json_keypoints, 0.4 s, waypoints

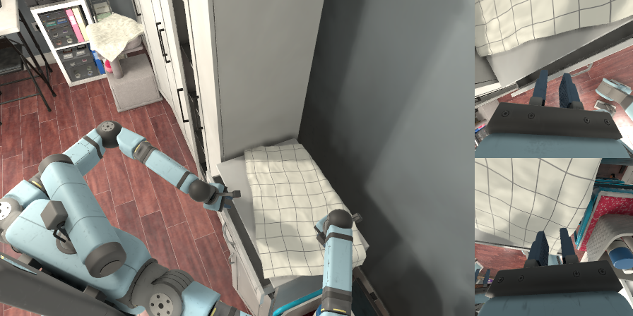R 460 -626 1024, 10 10 -99, -49 -86 -13, 23. L 475 -243 997, 41 -35 -84, -91 -15 -38, 23. Camera -128 -565 2162, 55 25 -79, 40 -92 -1
{"right": {"points": [448.5, -638.2, 1143.0, 470.6, -607.9, 1026.9, 449.3, -644.9, 1021.2]}, "left": {"points": [426.1, -200.8, 1097.7, 455.7, -246.3, 988.5, 495.0, -239.7, 1004.9]}}

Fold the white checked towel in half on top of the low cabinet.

{"right": {"points": [471.2, -667.6, 1104.2, 496.9, -643.3, 988.7, 479.7, -663.6, 983.8]}, "left": {"points": [418.4, -239.0, 1064.2, 450.9, -301.2, 966.0, 471.9, -308.8, 981.5]}}
